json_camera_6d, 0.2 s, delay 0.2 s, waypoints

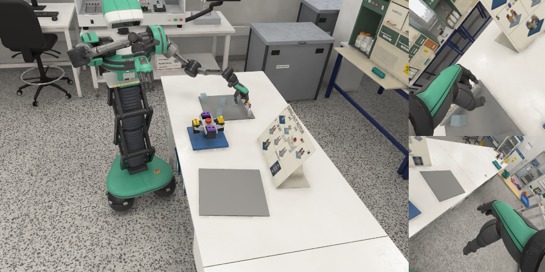R -278 -258 1601, -5 79 61, 46 56 -69, 96, tips 15 -12 123, 21 106 124, 4 106 125, -13 107 122, -28 104 102. L 236 -217 2088, -5 78 62, -100 -8 2, 23, tips 15 -20 124, 15 -73 126, 7 -44 74, -10 -41 66, -22 -39 60. Base. Camera 1245, 5 -79 -61
{"right": {"position": [-0.278, -0.258, 1.601], "rotation": [0.888, -0.246, 0.389, 0.458, 0.561, -0.689], "gripper": 0.096, "thumb": [0.015, -0.012, 0.123], "index": [0.021, 0.106, 0.124], "middle": [0.004, 0.106, 0.125], "ring": [-0.013, 0.107, 0.122], "little": [-0.028, 0.104, 0.102]}, "left": {"position": [0.236, -0.217, 2.088], "rotation": [-0.066, 0.619, -0.783, -0.996, -0.081, 0.020], "gripper": 0.023, "thumb": [0.015, -0.020, 0.124], "index": [0.015, -0.073, 0.126], "middle": [0.007, -0.044, 0.074], "ring": [-0.010, -0.041, 0.066], "little": [-0.022, -0.039, 0.060]}, "base": [0.000, 0.000, 0.000]}

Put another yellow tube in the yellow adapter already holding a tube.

{"right": {"position": [-0.278, -0.258, 1.601], "rotation": [0.888, -0.245, 0.389, 0.457, 0.565, -0.687], "gripper": 0.096, "thumb": [0.015, -0.012, 0.123], "index": [0.021, 0.106, 0.124], "middle": [0.004, 0.106, 0.125], "ring": [-0.013, 0.107, 0.122], "little": [-0.028, 0.104, 0.102]}, "left": {"position": [0.295, -0.248, 2.166], "rotation": [-0.046, 0.617, -0.785, -0.998, -0.060, 0.011], "gripper": 0.024, "thumb": [0.015, -0.021, 0.124], "index": [0.015, -0.073, 0.126], "middle": [0.007, -0.044, 0.074], "ring": [-0.010, -0.041, 0.065], "little": [-0.021, -0.039, 0.058]}, "base": [0.000, 0.000, 0.000]}
